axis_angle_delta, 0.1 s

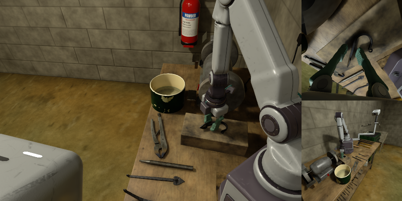R 280 -80 83, 4 -7 -100, -98 18 -5, 24. Camera -63 363 698, 64 -37 -68, -55 -83 -6

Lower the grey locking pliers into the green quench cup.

position: 0.0 0.0 1.6; rotation: 0.33 -0.11 0.94 3.2
